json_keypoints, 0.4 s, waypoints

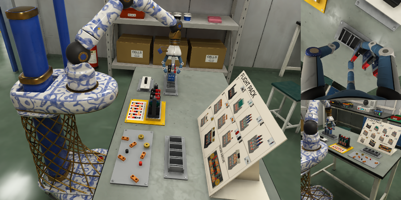R 518 214 101, -1 -26 -97, 3 96 -26, 65, tips 0 -41 147, 35 20 147, -35 21 147. Base. Camera 439 -1007 658, -3 85 -53, 100 6 4
{"arm": {"points": [518.5, 245.7, 216.6, 516.6, 173.3, 111.9, 518.8, 255.5, 89.7], "thumb": [0.0, -40.5, 146.5], "index": [34.8, 20.2, 146.7], "middle": [-35.5, 20.5, 146.6]}, "base": [0.0, 0.0, 0.000]}

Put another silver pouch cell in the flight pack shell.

{"arm": {"points": [518.5, 245.8, 216.0, 516.8, 178.6, 109.9, 518.7, 250.3, 90.5], "thumb": [0.0, -35.5, 146.5], "index": [30.8, 17.2, 146.7], "middle": [-31.4, 17.4, 146.6]}, "base": [0.0, 0.1, 0.000]}
